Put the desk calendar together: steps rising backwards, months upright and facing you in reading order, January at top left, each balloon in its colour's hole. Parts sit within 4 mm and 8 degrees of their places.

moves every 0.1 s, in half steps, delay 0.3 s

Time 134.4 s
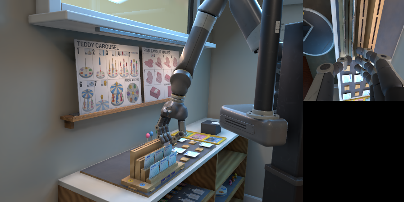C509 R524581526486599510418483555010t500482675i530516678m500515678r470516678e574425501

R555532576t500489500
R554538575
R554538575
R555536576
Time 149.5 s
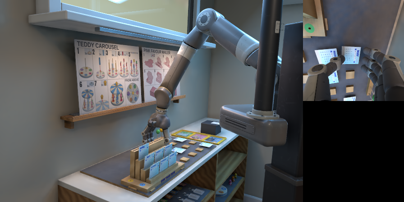C509 R508608574487599509418484555050t500462676i530536678m500536678r470536678e562457539

R493504505
R498506501
R500504500
R500504500
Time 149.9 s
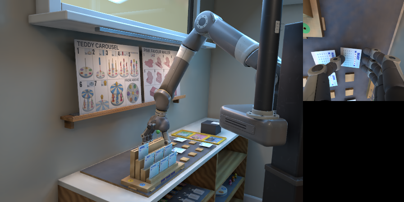C509 R507610574487599509418484556051t500462676i530536678m500536678r470536678e561459540

hold
R498502501
hold
hold
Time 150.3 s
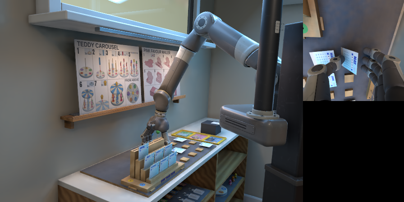C509 R507611574487599509418485556051t500462676i530536678m500536678r470536678e561459540

R502502499501500502500i500495500m500496500r500496500
R505500496i500487500m500488500r500488500
R505500496502500504500i500487500m500488500r500488500
R505500496i500487500m500488500r500488500
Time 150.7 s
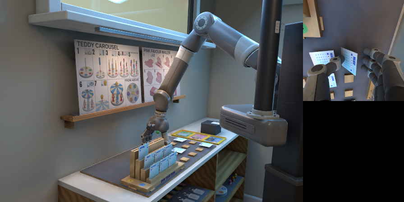C509 R507611574487599509418485556051t500462676i530536678m500536678r470536678e561459540

R507500497503500501500t500504499i500499499m500500499r500500499
R507500497503500501500t500509499i500500499m500500499r500500499
R507500495502500504500t500511498i500499499m500500499r500499499
R507500495t500502500i500497500m500498500r500497500
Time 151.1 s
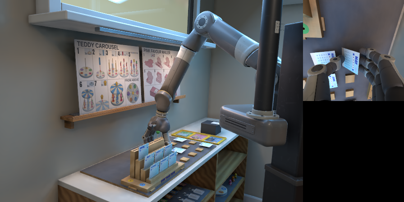C509 R508611573485598510419483555037t500462676i530521679m500523678r470523678e561458539

R507500497501500502500t500507501i500496501m500497501r500497501
R505498496t500510501i500496501m500497501r500497501
R507496495t500511500i500496500m500496500r500496500
R508492494499500498500t500507500i500495500m500495500r500495500
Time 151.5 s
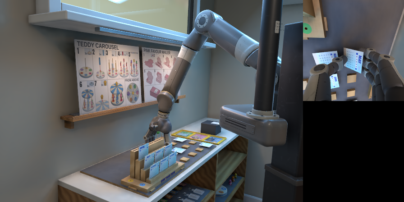C509 R510611573484598511419480555030t500470675i530521678m500523677r470522677e562457539

R510484493498500496500t500505500m500495500r500495500
R512478493498500496500t500504500i500496500m500496500r500495500
R514478492497500497500t500505500m500496500r500496500
R517480488496500495500t500503499i500497499m500499499r500499499
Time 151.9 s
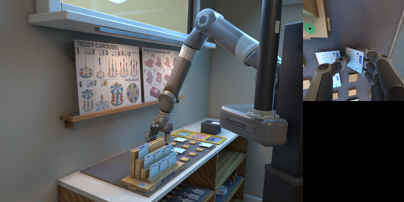C509 R511610571484598511419481555015t500480676i530516678m500518678r470518678e563455538

R516482491t500502500i500496500m500497500r500497500
R511486491t500504500i500495500m500496500r500495500
R507490495i500495500r500496500
R504492498t500504500m500496500r500495500
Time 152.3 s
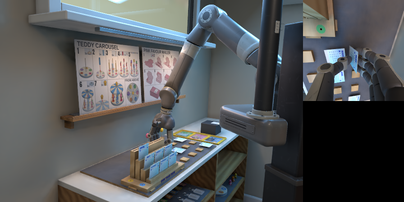C509 R515605569487599509418484555007t500484675i530512678m500514677r470514678e566451536

Rt500499500m500496500r500496500
Rt500501500m500501500r500499500
R500494500t500504499i500497499m500500499r500500499
R500488500t500507497i500496498m500499499r500499498
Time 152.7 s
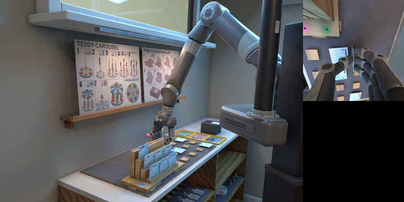C509 R516603568487599509418484555000t500487676i530508678m500510678r470510678e567449535

R500480500t500508496m500498499r500497498
R500478500t500507497
R500484500i500496499m500498500r500495499
hold
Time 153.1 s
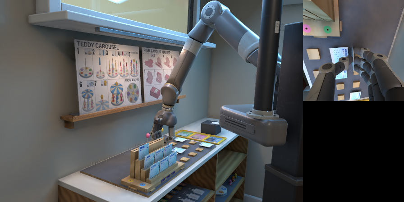C509 R516601568487599509418484555000t500488675i530507678m500509677r470510678e568447535

Rm500498499
hold
R502498499
R502484495
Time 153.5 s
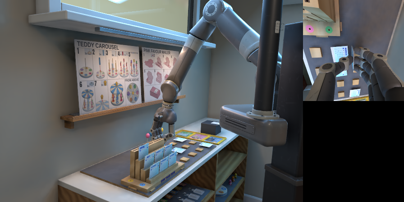C509 R516598568487599509418484555000t500488675i530507678m500509678r470509678e569446534

R507468486502502499500
R517454464
R527446442503504497500
R531442430504504494500
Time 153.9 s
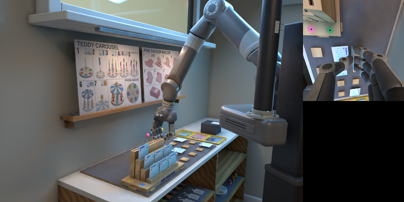C509 R517595567487599509419484556000t500488675i530507678m500509677r470509678e570443531

R527444423504504494500
R516450417502504495500
R502458410502502495500
R479472407
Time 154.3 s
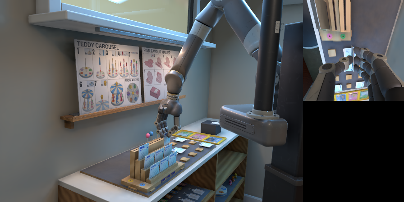C509 R523582552490599512420485558000t500488675i530507678m500509677r470509678e574431515

R460486408501502497500
R449496413
R444500415
R445502419
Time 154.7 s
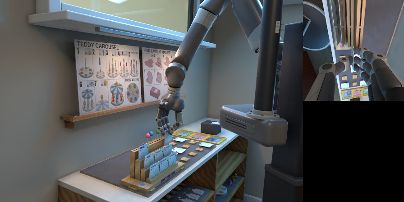C509 R519576532492599514420485559000t500488675i530507678m500509677r470509678e574425500

R450504426e472510482
R463508444e476510489
R477510467
R488506483
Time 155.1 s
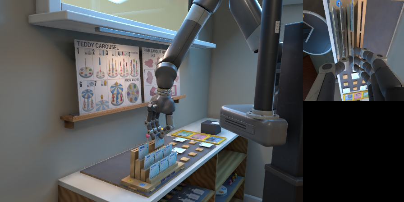C509 R507576514493599515420486559000t500488675i530507678m500509677r470509678e567427493

hold
R500500500
hold
hold
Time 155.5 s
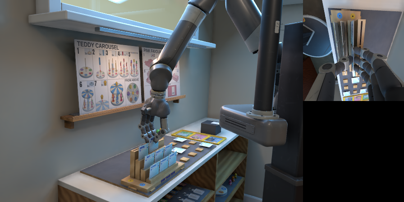C509 R504578510493599514420486559000t500488675i530507678m500509677r470509678e564428492

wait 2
R499502498502498499500
R498504496506498498500
R498506496506498498500
R499506498504500498500
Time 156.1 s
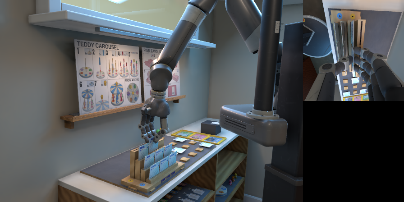C509 R504578510493599514420486559000t500488675i530507678m500509677r470509678e564428492

R500506500
R499506498502500499500
R498504496
R498502496
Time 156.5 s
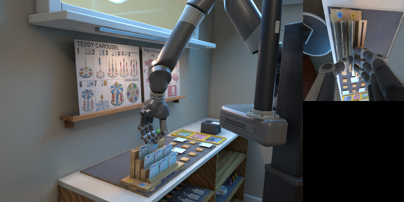C509 R504579509494598517420485558000t500488675i530507678m500509677r470509678e562429490

R500504500496500502500
R502506504493500505500
R504508505490500507500
R505508507488500507500
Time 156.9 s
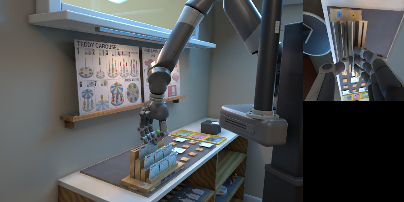C509 R503580508494598518419485557000t500488675i530507678m500509677r470509678e561429490

R506506508488500507500
R502504506493500505500
hold
hold
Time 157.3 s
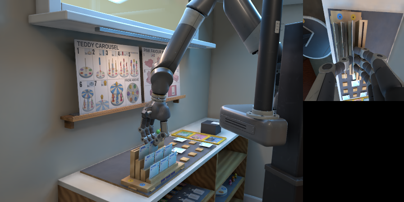C509 R504582510490599511420486558000t500488675i530507678m500509677r470509678e563429496

hold
Rt500504498m500499500r500497498
R502498499t500501500i500499500r500499500
Rt500499500i500501500m500501500r500501500
